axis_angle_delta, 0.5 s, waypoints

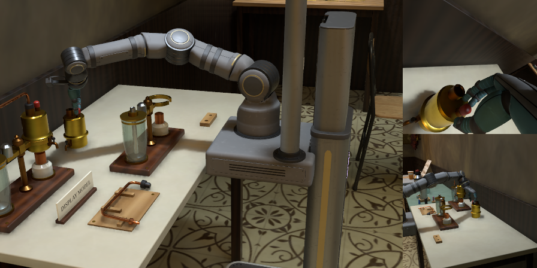R 631 89 134, 2 1 -100, 46 -89 0, 28, tips 13 19 105, 20 59 105, 5 60 106. Base. Camera -230 1491 733, 28 -87 -40, -96 -29 -3

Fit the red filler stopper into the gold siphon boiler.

position: -0.2 -0.1 1.1; rotation: -0.03 1.00 -0.02 0.7; gripper: 2.9; thumb: 0.0 0.0 0.0; index: 0.0 0.2 0.0; middle: 0.0 -0.1 0.0
base: 0.0 0.0 0.0
